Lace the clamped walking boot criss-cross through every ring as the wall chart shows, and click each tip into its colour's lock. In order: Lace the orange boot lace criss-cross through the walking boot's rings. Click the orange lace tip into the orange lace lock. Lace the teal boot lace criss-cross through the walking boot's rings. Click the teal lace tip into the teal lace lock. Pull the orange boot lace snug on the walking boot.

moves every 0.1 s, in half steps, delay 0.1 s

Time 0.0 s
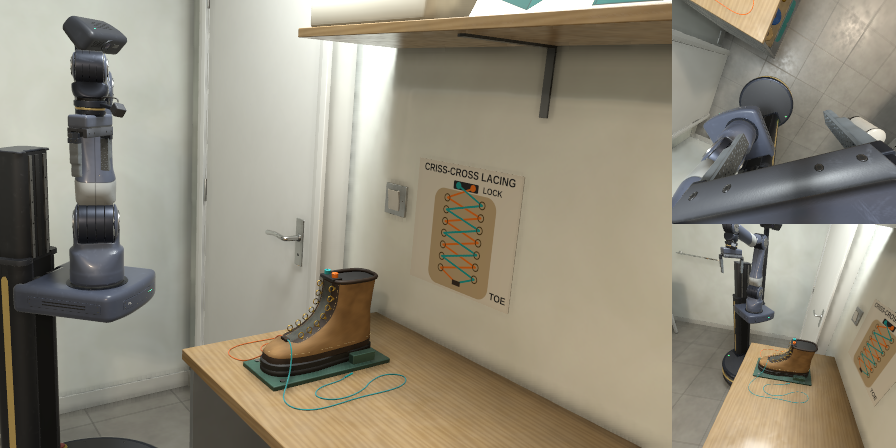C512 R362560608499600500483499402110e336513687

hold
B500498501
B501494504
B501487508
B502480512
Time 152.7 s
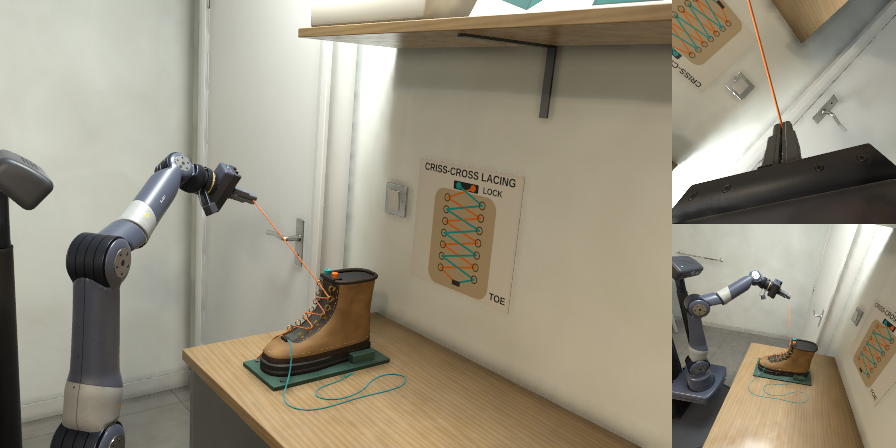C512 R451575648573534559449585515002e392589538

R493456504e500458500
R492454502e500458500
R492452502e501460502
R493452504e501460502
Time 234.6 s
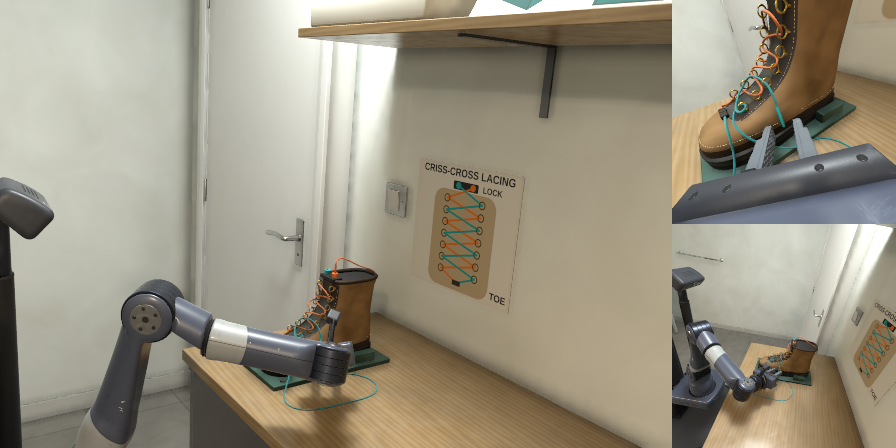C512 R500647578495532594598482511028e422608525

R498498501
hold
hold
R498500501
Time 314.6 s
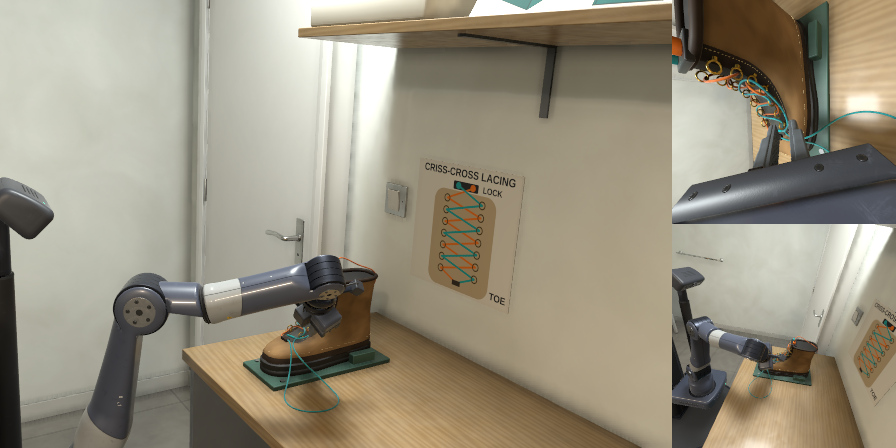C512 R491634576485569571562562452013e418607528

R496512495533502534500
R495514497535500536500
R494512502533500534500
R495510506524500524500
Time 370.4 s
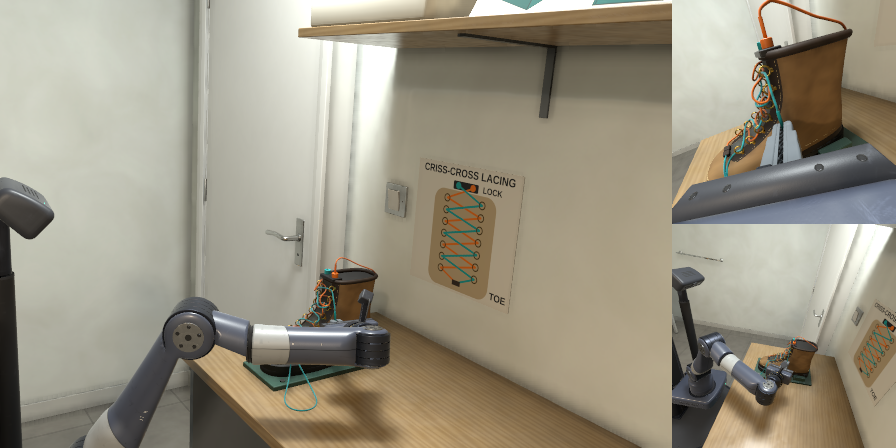C512 R506634587472519594595494529003e439616528

R504524499499506496500
R501522502498506499500
R499516504
R499510502499502498525
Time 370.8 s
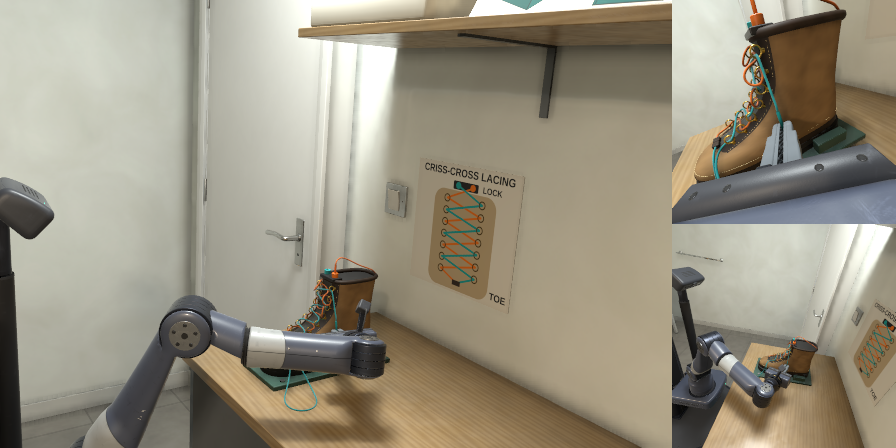C512 R507640586477521595597493525003e437615528

hold
R500500500
hold
hold
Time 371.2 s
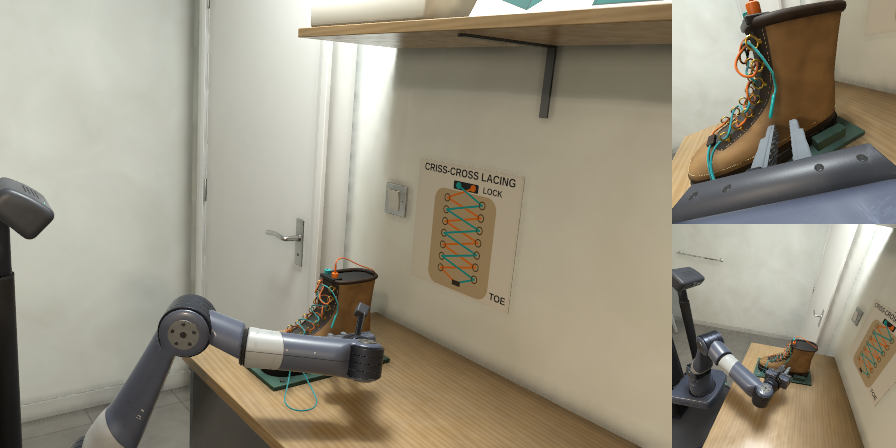C512 R507641587478521595597492524028e437615528

hold
R498494501
R497464505
R495440510
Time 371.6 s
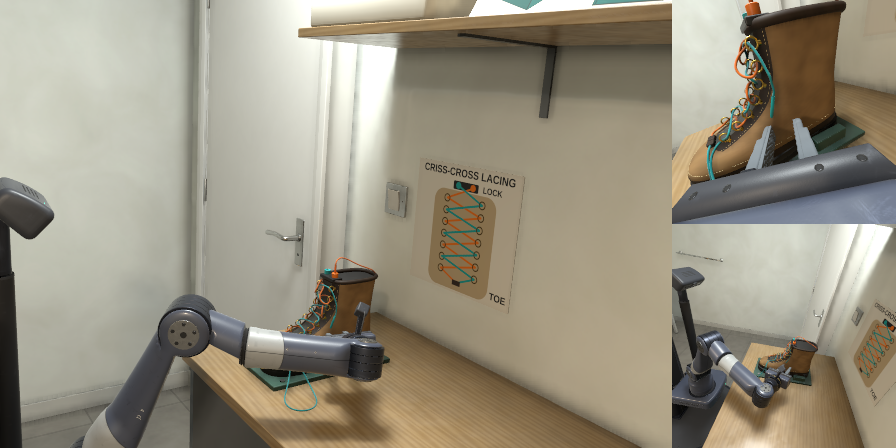C512 R507640587478521595597492524028e436615528

R496454507
hold
hold
hold
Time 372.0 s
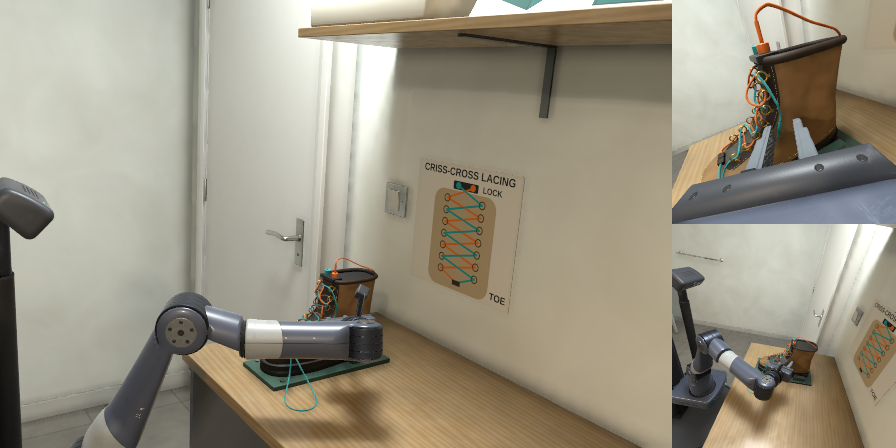C512 R507632588478521595597492524028e435614529

hold
hold
hold
R494492502504502520494
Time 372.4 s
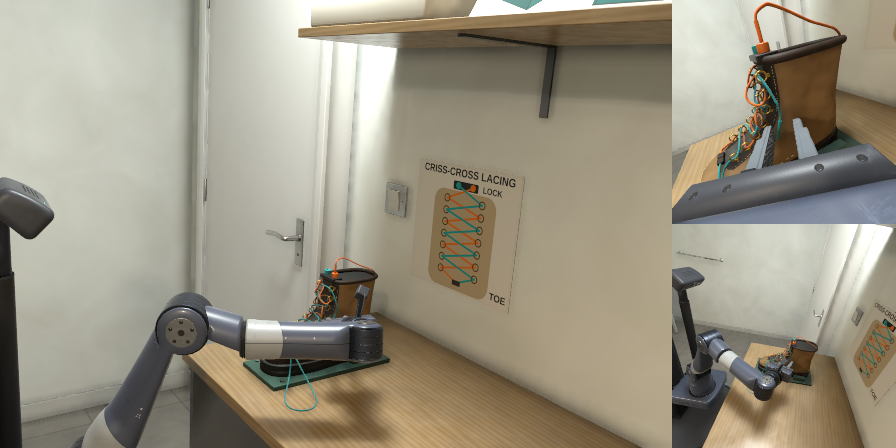C512 R507632588478521595597492524028e435614529

R491486505507504538488
R491488507506504534500
R494490508505504526484
R495494506502502514500
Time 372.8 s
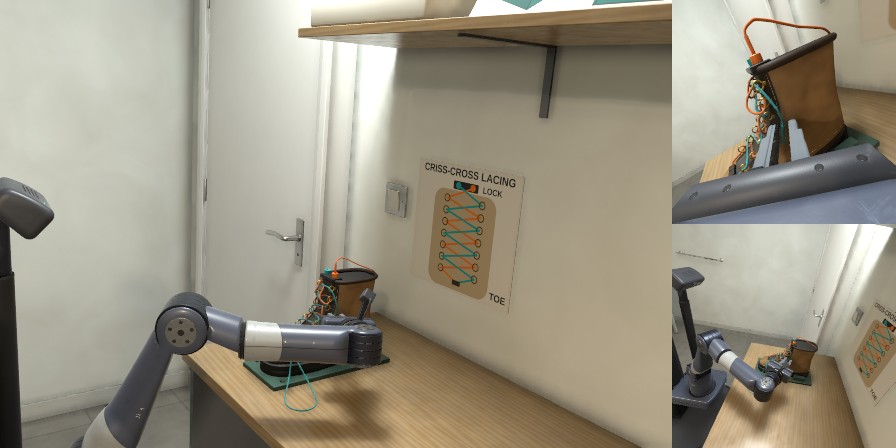C512 R505631589477514596597510521016e435614529

hold
R498498501500500500500
hold
hold
R503498495490504480500
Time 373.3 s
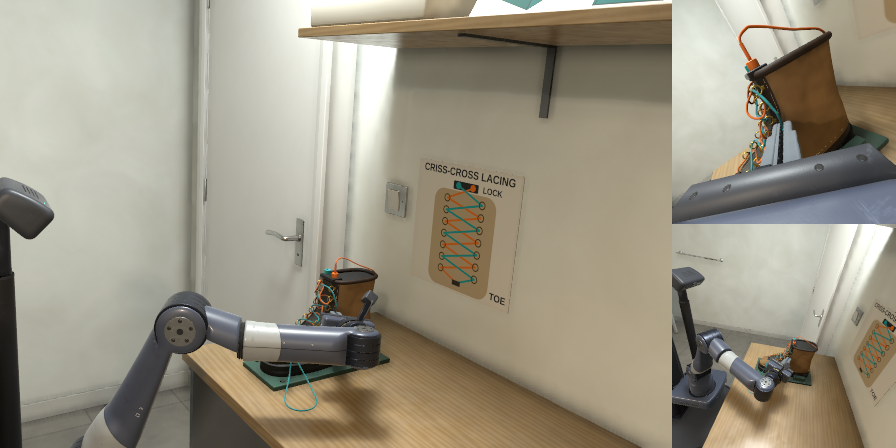C512 R505630590478511597596517520003e435614529

R505494488480510458500
R509490481471514444500
R515490479467516437500
R519486480464518433500
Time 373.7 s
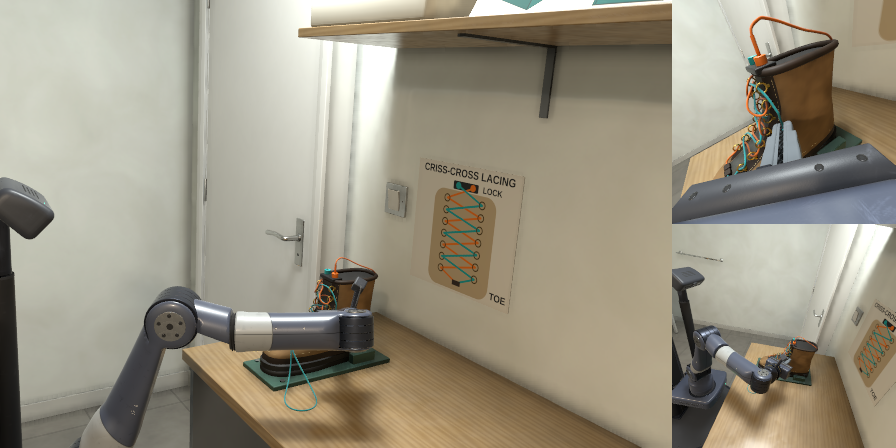C512 R507629587492532594598487513003e426610528

R522482481464518431500
R522480481464518433500
R522476481464518433500
R519470478466518433500
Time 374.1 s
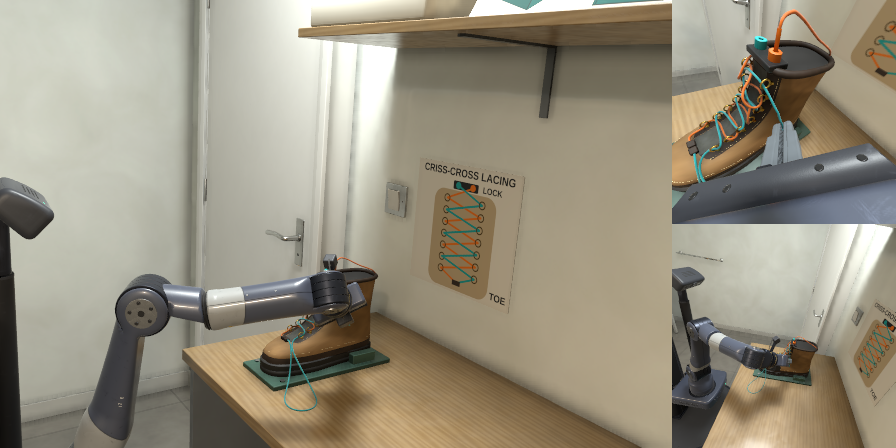C512 R512625583526553581582443511003e412605528

R514464477466516433500
R507458475464516433500
R500452471464518433500
R493450467470516440500
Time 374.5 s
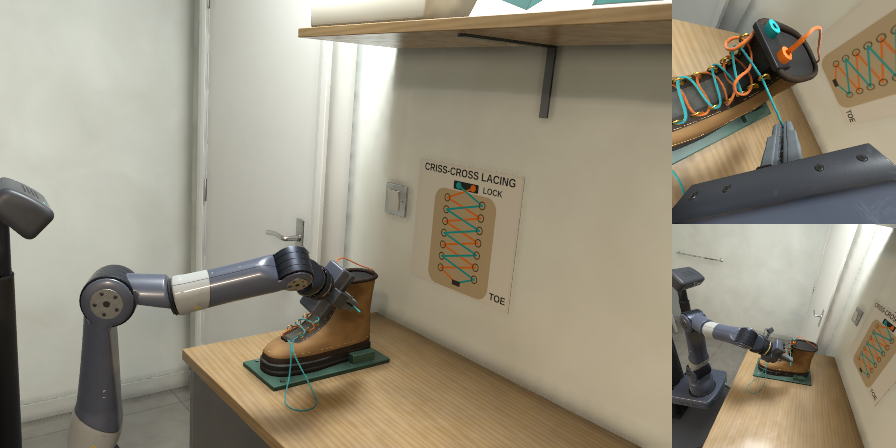C512 R514618579558551564551416521003e399603528

R490450465474514447500
R496460466478512459500
R501468466483508470500
R505476467491506482500
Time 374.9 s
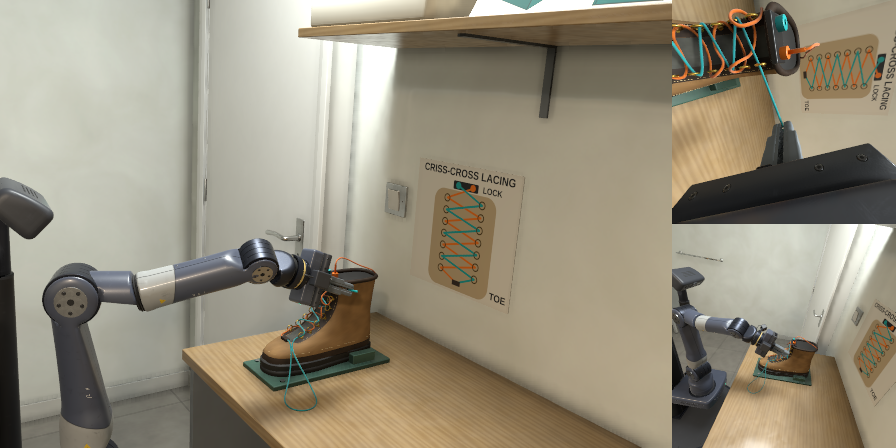C512 R512608572580535548518409537003e385602525

R509482466
R514488469499502496500
R514488469
R514488469500502500500
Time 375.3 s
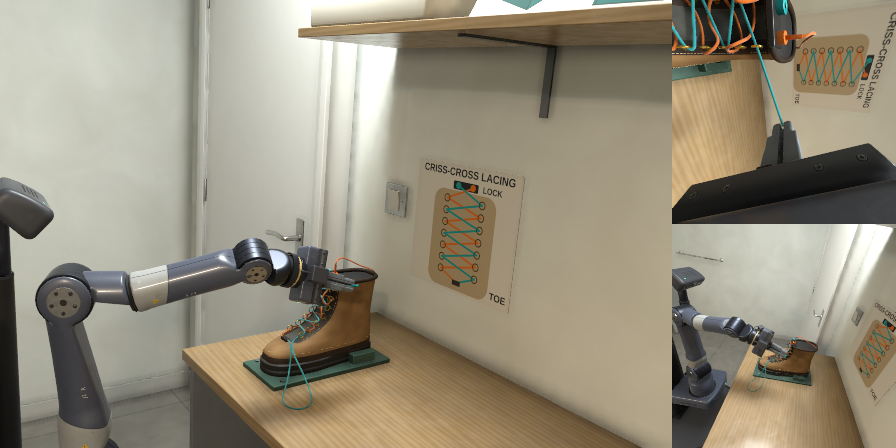C512 R513605567584531545510410542003e383602525

R514488469500502500500
R514490469498502499500
R514488469
R514488469
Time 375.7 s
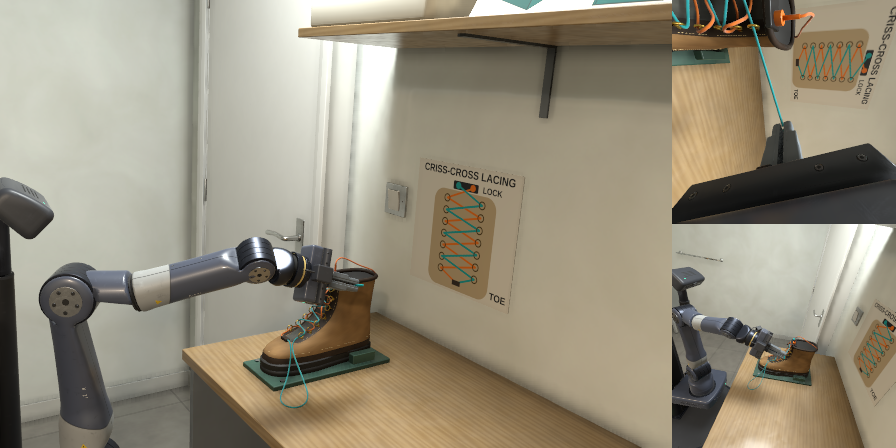C512 R515603563583531545510411544003e385602525

R514490469500502500500
R516488468
R516488468499502498500
R514490469
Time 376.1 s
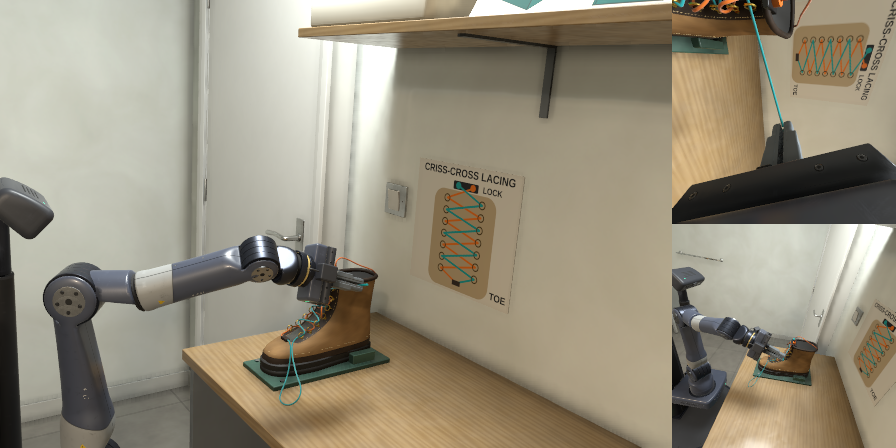C512 R517601558583532545510411545003e387602526

R512488469499502498500
R512488469
R514488469498502501500
R515488466
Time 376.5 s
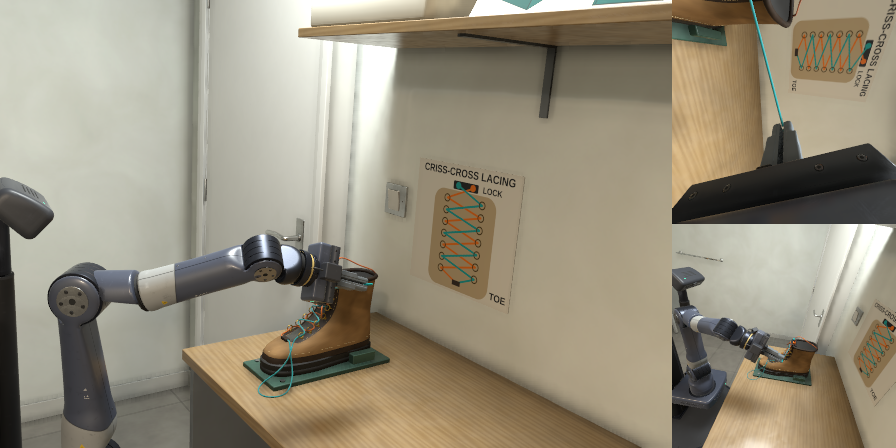C512 R519599554583532545509412546003e389602526

R514490469499502498500
R514488469
R514488469499502498500
R514490469
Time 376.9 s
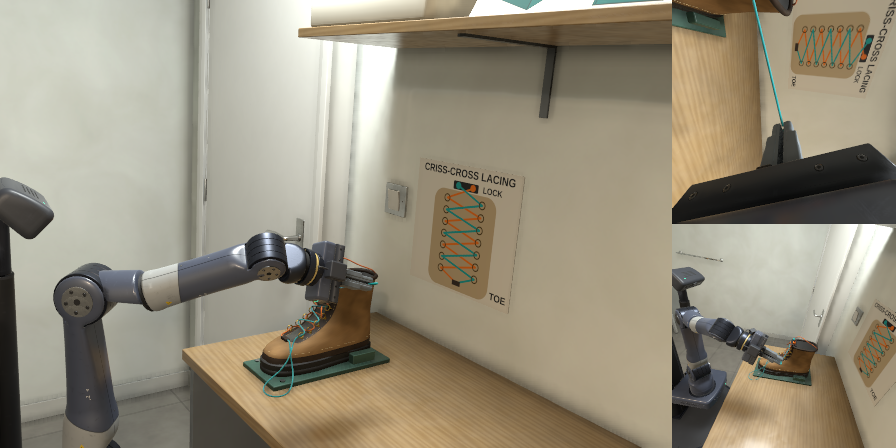C512 R521597549583532545508412548003e393602526

R513490467500502500500
R514490469500502500500
R514488469499502498500
R513488467
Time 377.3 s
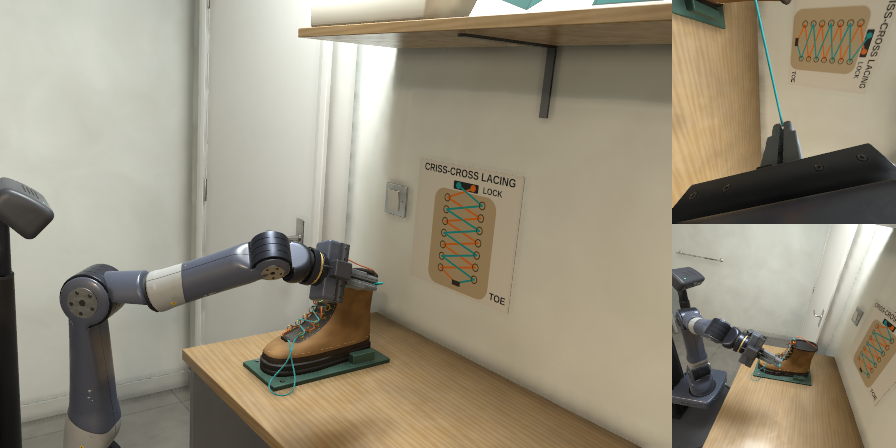C512 R523596544583533545508413549003e396602525

R513488467498502499500
R514490469
R512490469
R513488467
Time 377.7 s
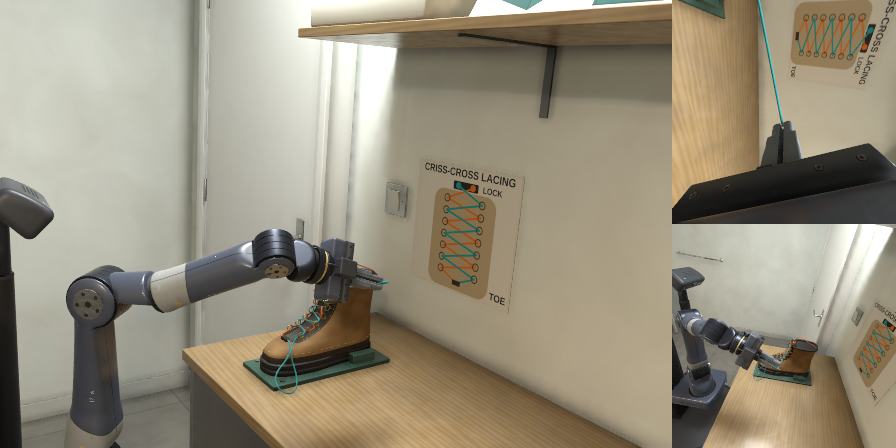C512 R525594540583533545507414551003e398603525

R513488467499502498500
R515490466
R512490469499502498500
R508492479
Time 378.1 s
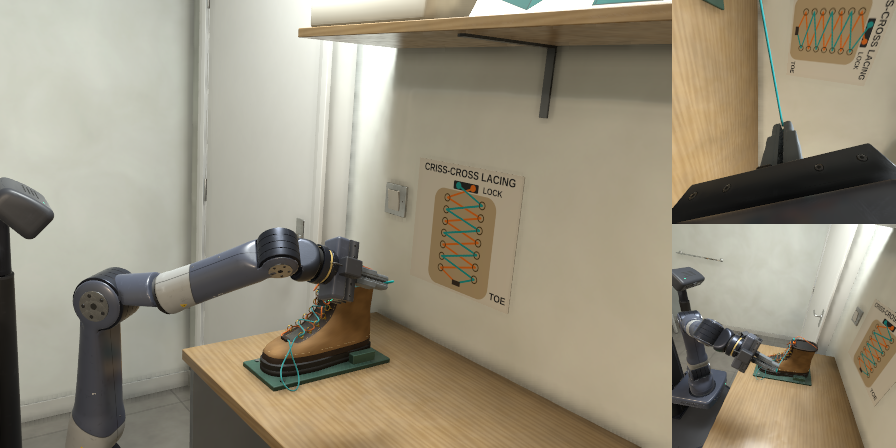C512 R527592535583533545506415552003e402603523

hold
hold
hold
hold
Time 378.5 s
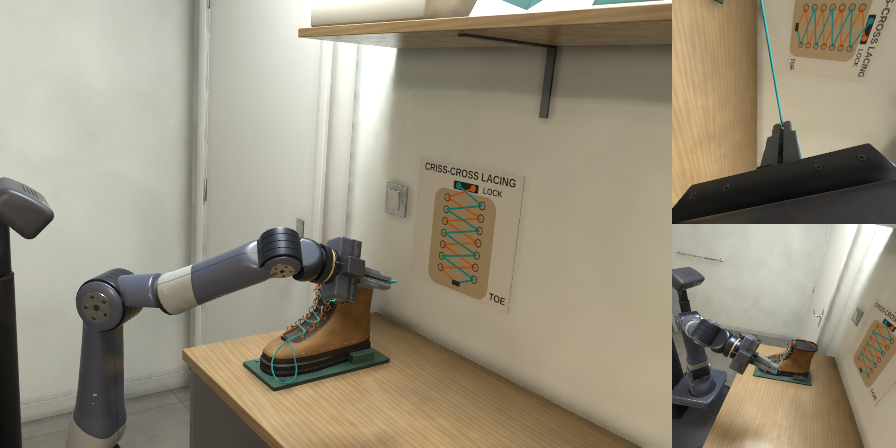C512 R528591533583533545506415552003e403603523

hold
R505498488501502502500
R506496484
R506496486500500500500
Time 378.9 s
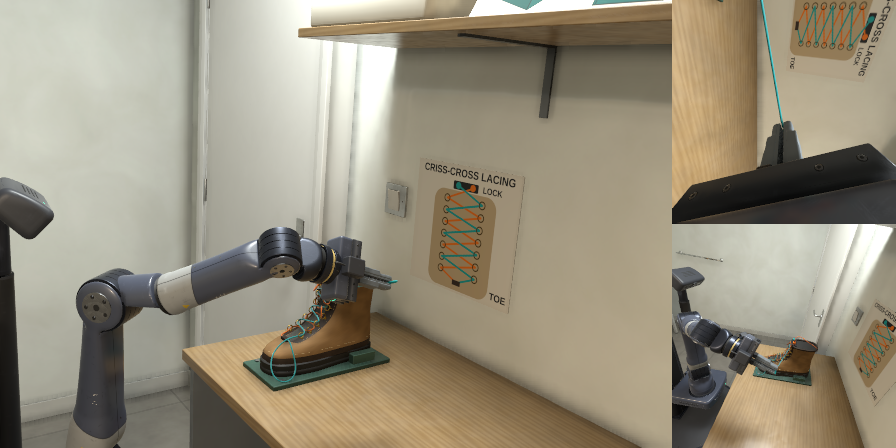C512 R528591532583533544506415552003e404603523

hold
hold
hold
hold
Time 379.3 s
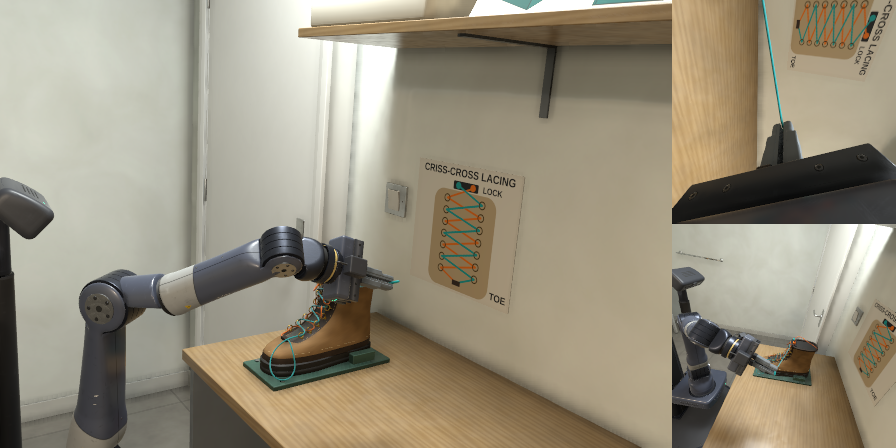C512 R529591531583533544506415553003e404603523

R501498496
R501492496e500494500
R501480496e500482500
R501468496e500468500
R501456496e502460499
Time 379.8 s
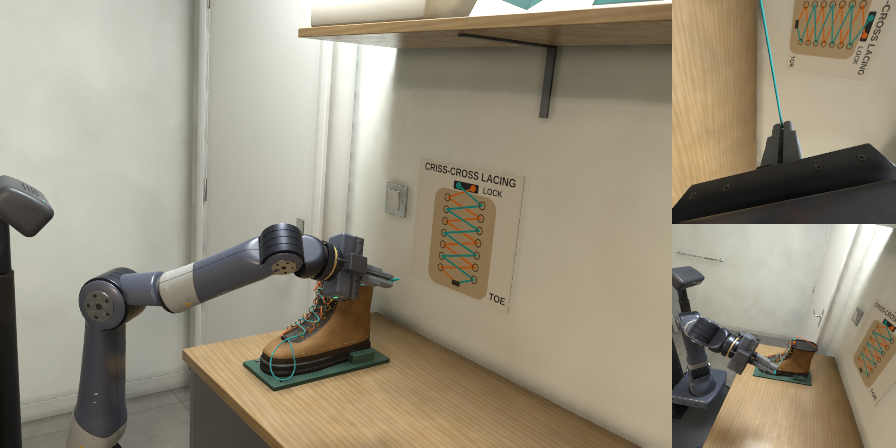C512 R529589531583533544506415553003e404602523

R503446495e506458498
R502444493e506458498
R502452493e502460499
R502456493e500460500
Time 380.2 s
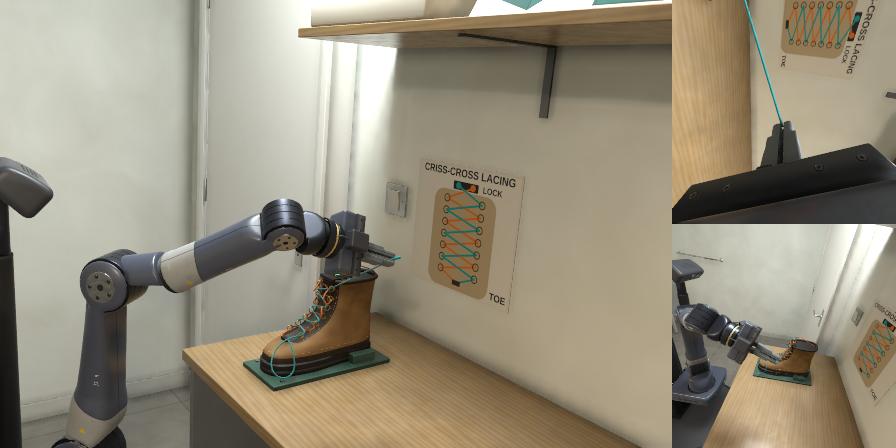C512 R529578532583534545506415553003e405592523

R502456493e500458500
R502456493e500458500
R500454494e500458500
R500456494e500458500
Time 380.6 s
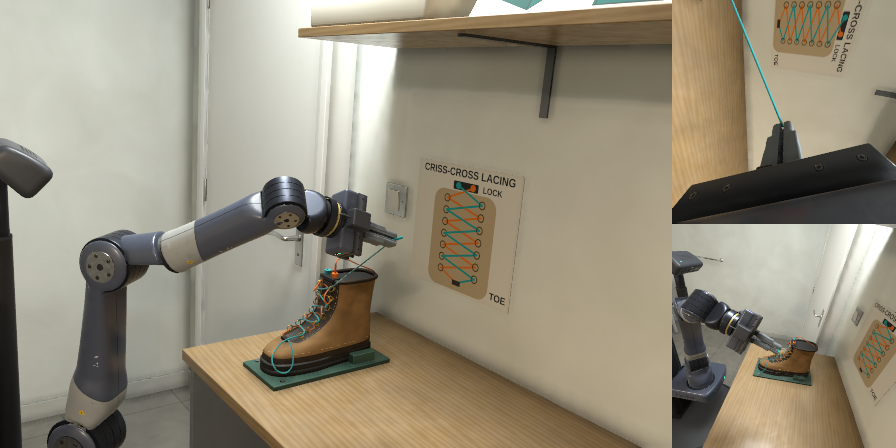C512 R529568532583534544506415553003e405581523

R500458494e500460500
R501458496e500460500
R501462496e498460501
R500474494e496464501
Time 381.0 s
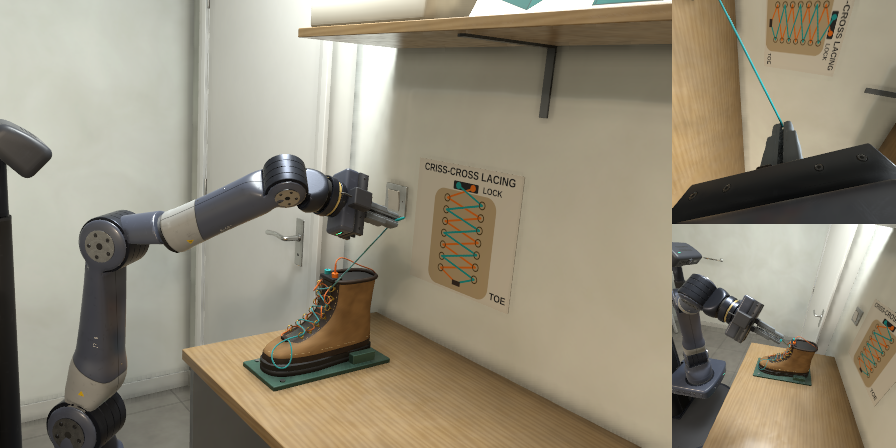C512 R529559532583534544506415553003e405572523

hold
hold
R501496498
hold
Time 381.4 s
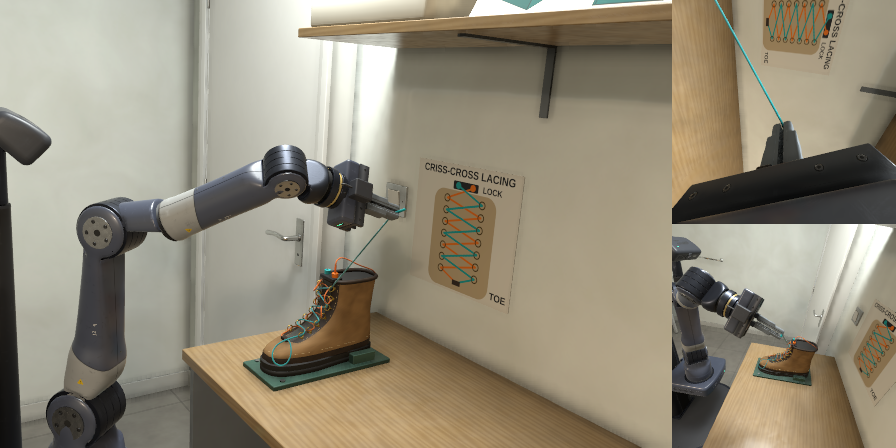C512 R529557531583533544506415553003e404570523

hold
hold
hold
R502504493
R504510486502502501500
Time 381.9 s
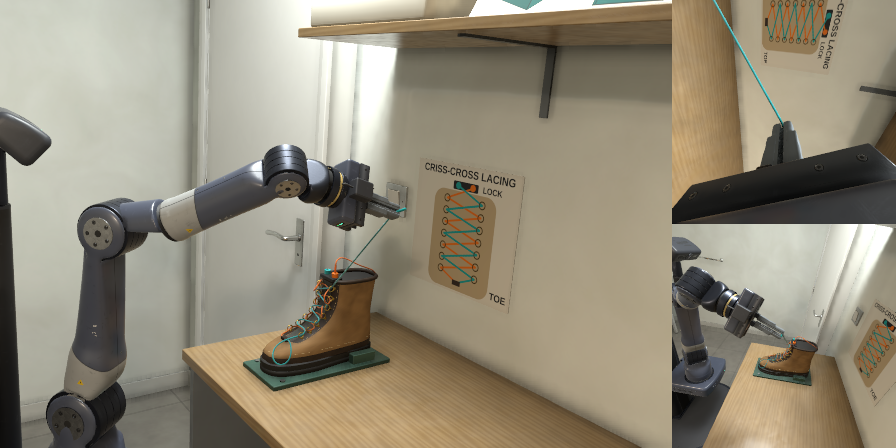C512 R529558531583533544506415552003e405570523

R505514482503502503500
R507516481501502504500
R508516479501502504500
R508516479503502503500
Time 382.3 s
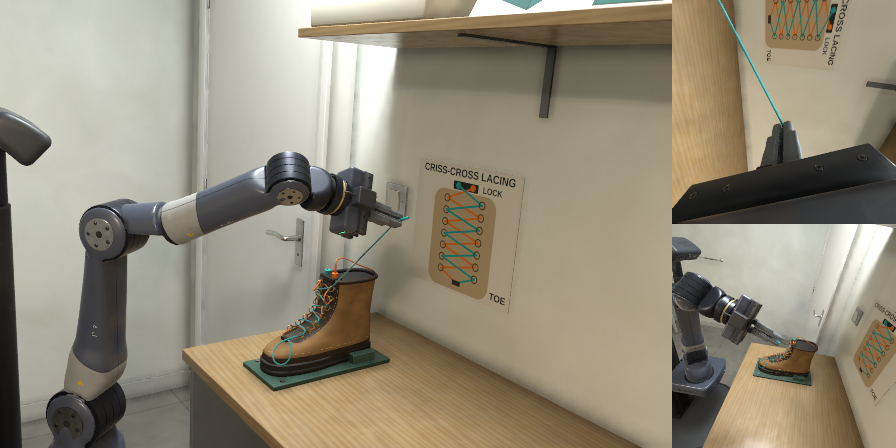C512 R530561528583535544509415551003e406570522

R508516479503502503500
R508516479
R508516479501502502500
R508516479503504503500
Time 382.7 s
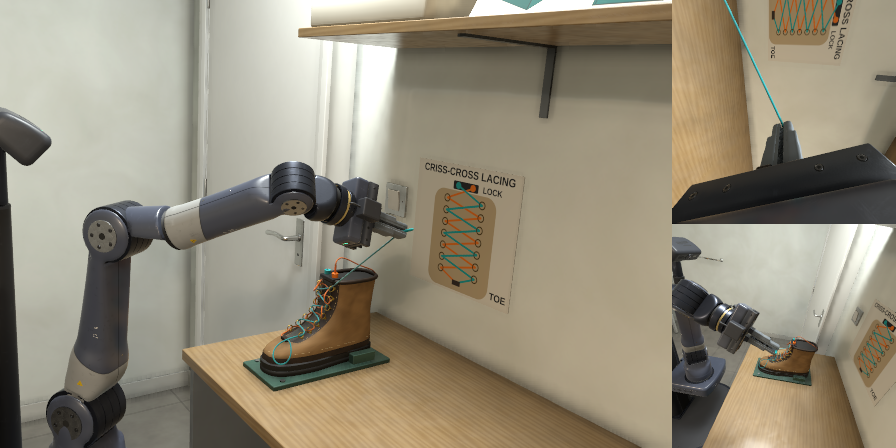C512 R532565523582536544512414550003e408570521

R508516477503504503500
R508516477501502504500
R508516479501502504500
R508516479
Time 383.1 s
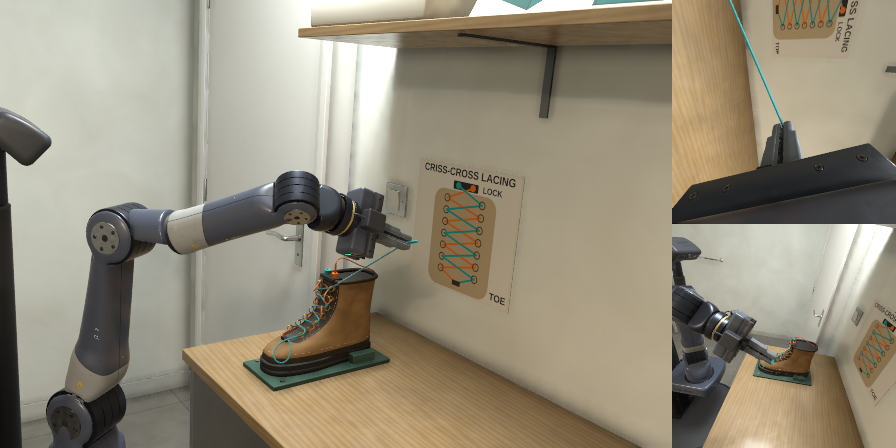C512 R534569519582538543515414548003e410571519

R507516479502502501500
R508516477503504503500
R510516476
R508518479501502504500
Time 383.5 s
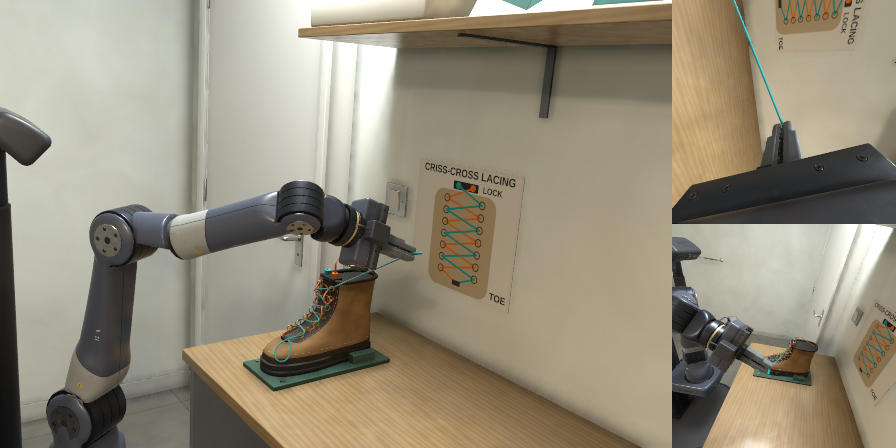C512 R536573515581539543518413546003e412572518

R508516479501502504500
R508516479503502503500
R508516477502504501500
R508516477501504502500
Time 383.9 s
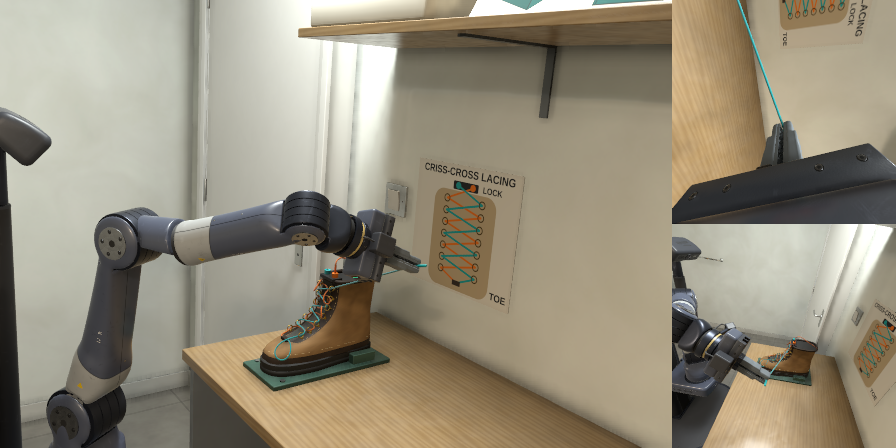C512 R538577511581541543520413545003e414572517

R508514477501502504500
R510512476
R510508476501502502500
R509502474
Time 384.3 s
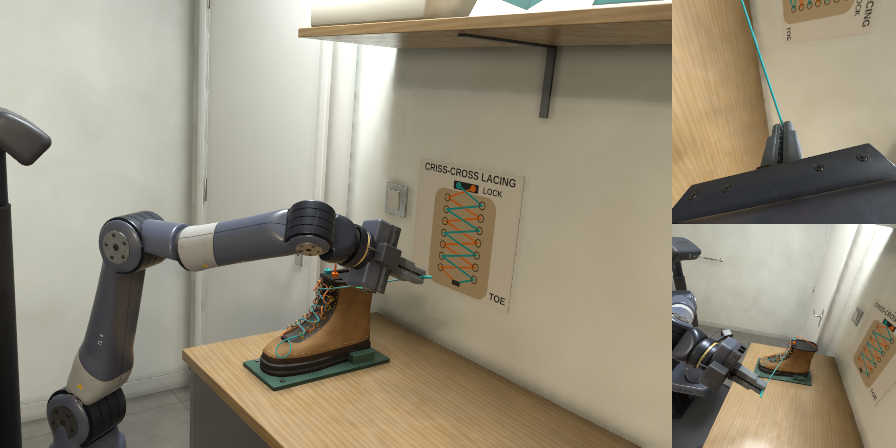C512 R539580507580542543523413544003e417573515

R509498473
R511494472
R511490472
R512488469
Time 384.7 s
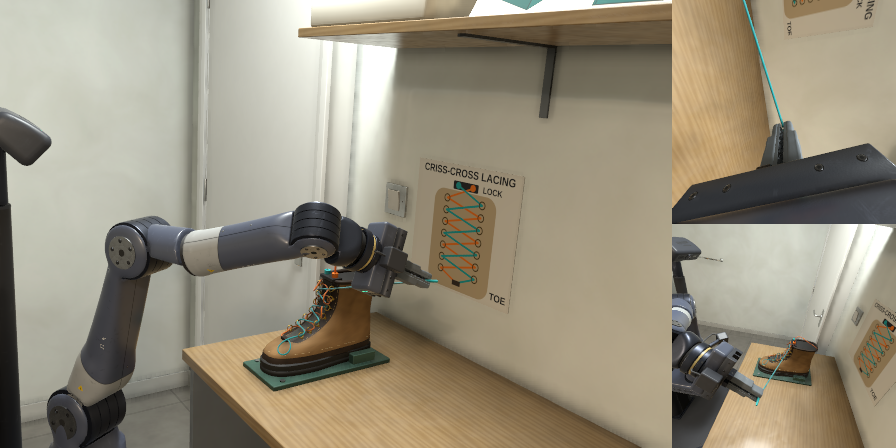C512 R542580502580543542523413544003e421575511

R510488470
R512488469
R513488471
R513490471
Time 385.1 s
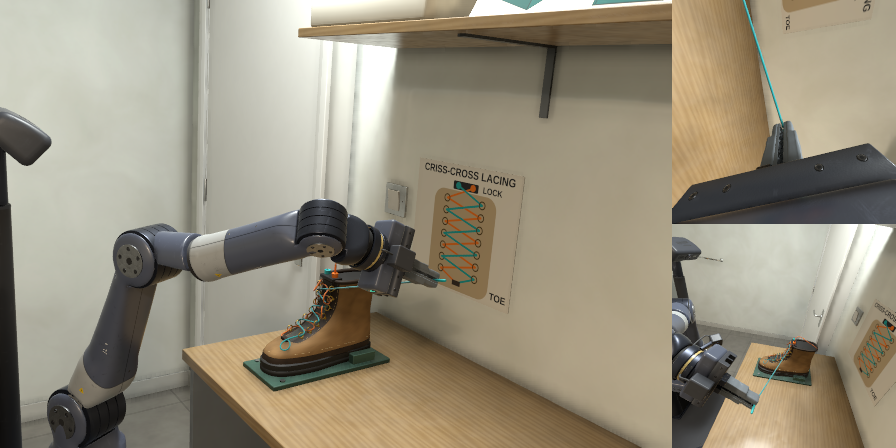C512 R544578497580543542523413544003e426578508

R510488470
R510488468
R511488472
R509492474
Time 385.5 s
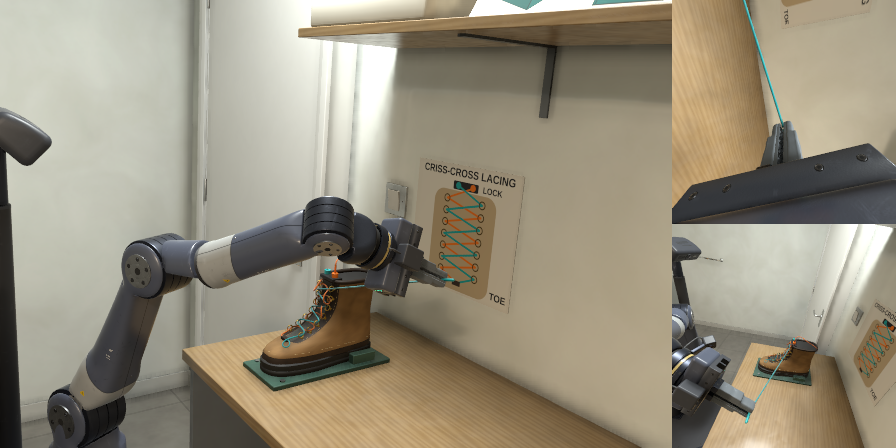C512 R546576492580543543523413544003e430581504

hold
hold
hold
hold
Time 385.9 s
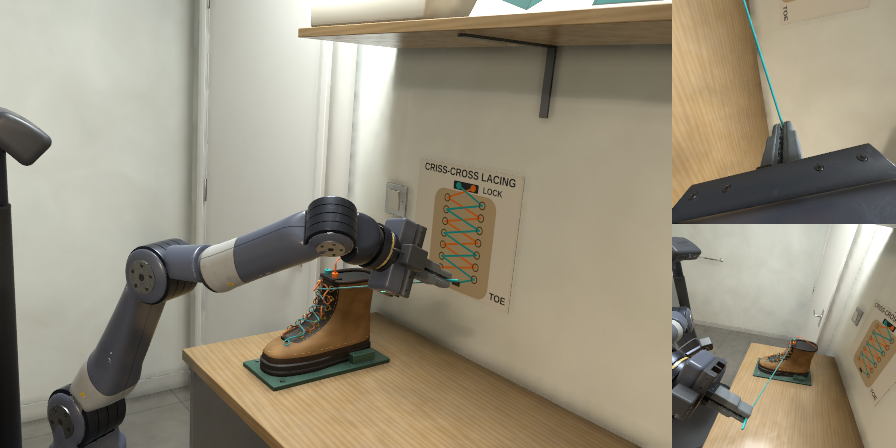C512 R547575490580543542523413544003e431582503

R499496498500502500500
hold
R501496496
R503496489
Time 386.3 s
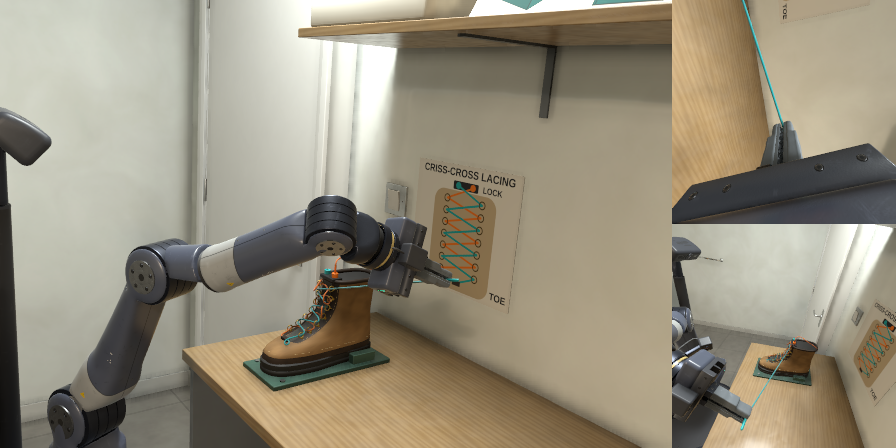C512 R547575490580543542524413544003e431582503

R506494484
R508492479
R510490476
R509490473
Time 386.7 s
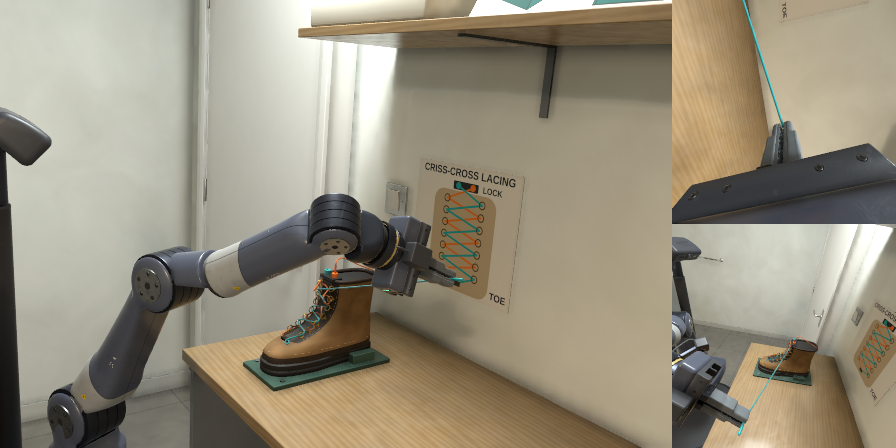C512 R548574487580543542524413544003e435585501

R509490473
R509490473
R507494479
R503496482
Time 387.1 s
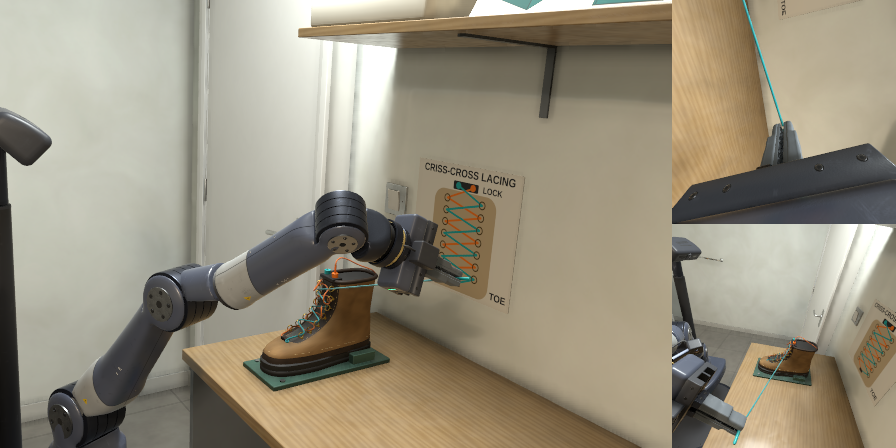C512 R550572484579543543524413544003e441591495

hold
hold
hold
hold
R493506512508510506500
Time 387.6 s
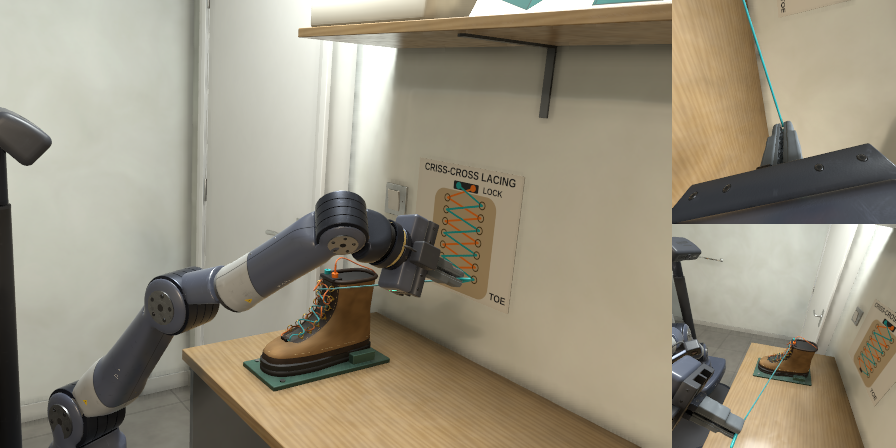C512 R550572483580543542524413544003e442591495

R484516538518516513500
R468526570527524521500
R460540591534530530500
R456544600537532535500
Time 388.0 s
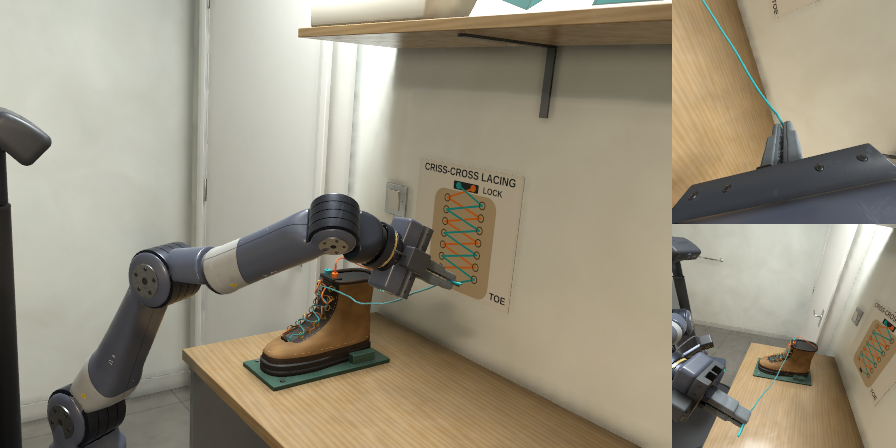C512 R546577493580546538539411525003e425577509

R457546602538532537500
R458546601537532535500
R458544600539532535500
R458544600541532534500
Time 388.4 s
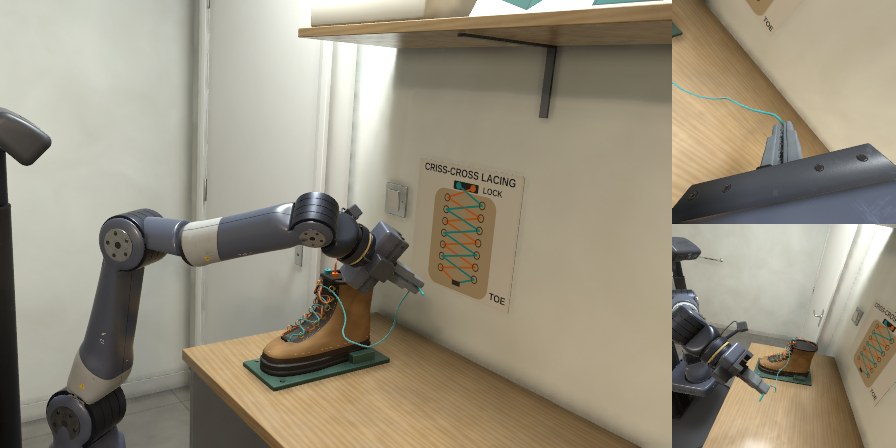C512 R538586513577554534560420492003e414572518

R460544599539532535500
R465538604539532535500
R474530605539530533500
R483520609539530533500
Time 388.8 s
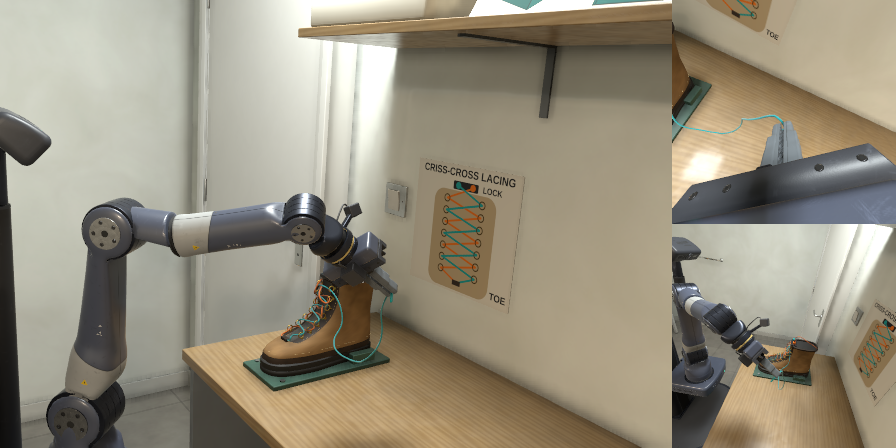C512 R529596539570563533570449450003e405570525

R494512610537530533500
R505504617536528531500
R511498619534526525500
R515494618532522516500
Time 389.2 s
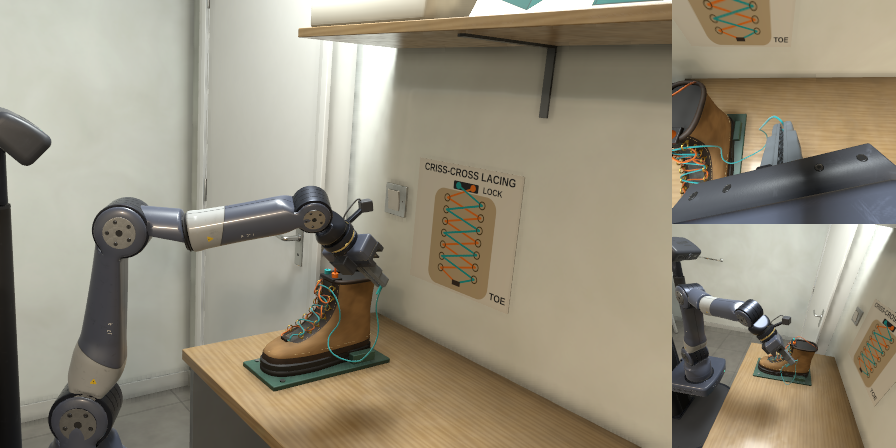C512 R529599560563569536565478428003e409571529

R517494618527516509500
R519494615525510499500
R519494615520504490500
R507494612515502485500
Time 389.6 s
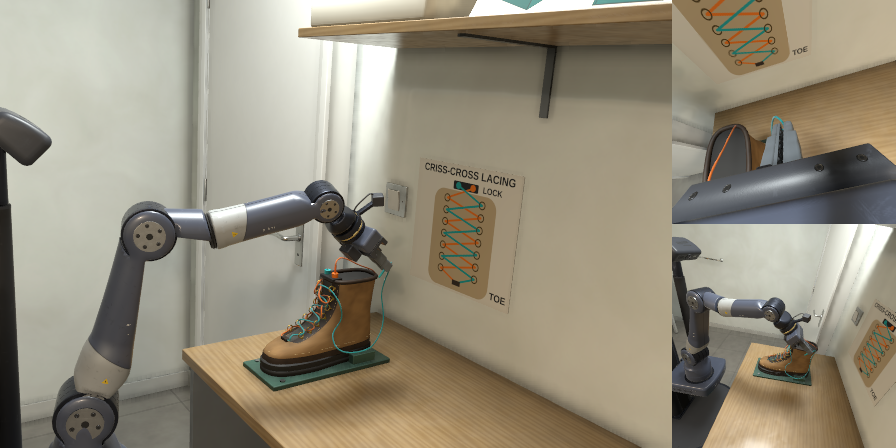C512 R534598590564564543556499417003e418574537

R494496610512502484500
R473494601511502487500
R456496592509506487500
R434494573507514488500
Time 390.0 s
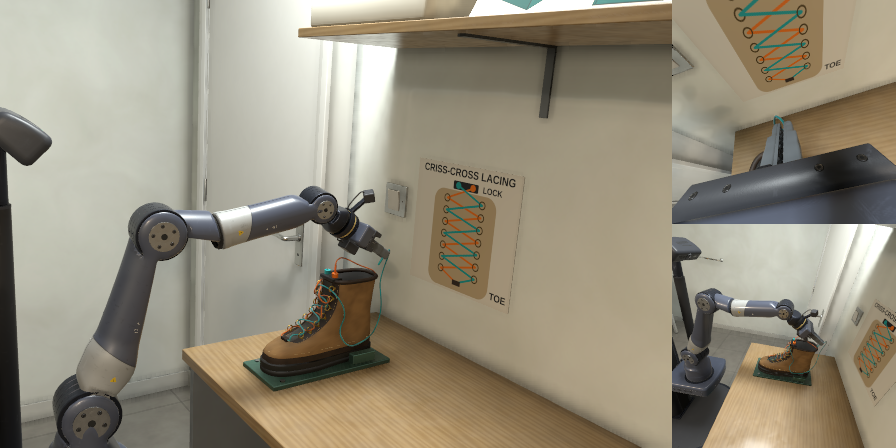C512 R532597611571554546555500416003e418575543

R423492549505520488500
R433490521505520488500
R452492499505518488500
R461494488505516488500
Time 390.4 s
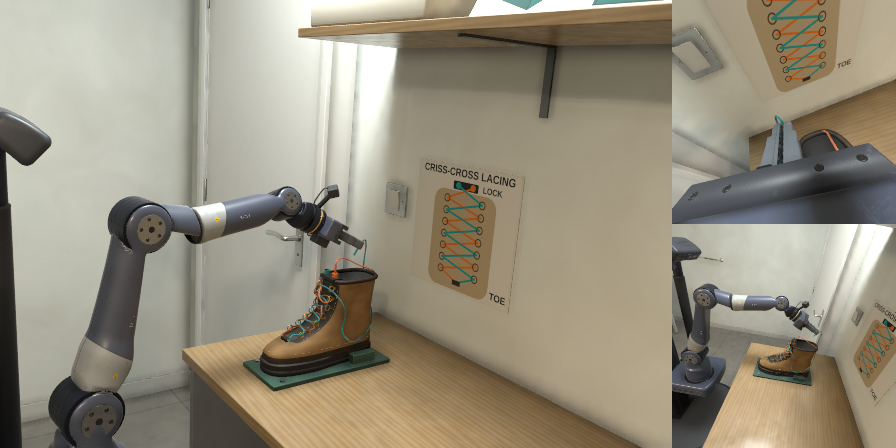C512 R517595623582543537542499409003e407572543

R465494485505516488500
R469492478506514486500
R473492472506514484500
R476494467506514484500
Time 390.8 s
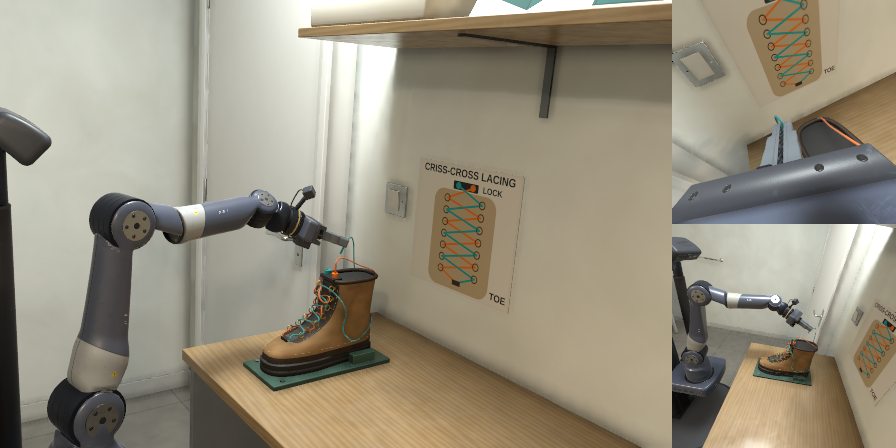C512 R510594621589534530533499406003e402570540

R477494465506514484500
R479494448507514475500
R481496433508516469500
R482498437508514471500
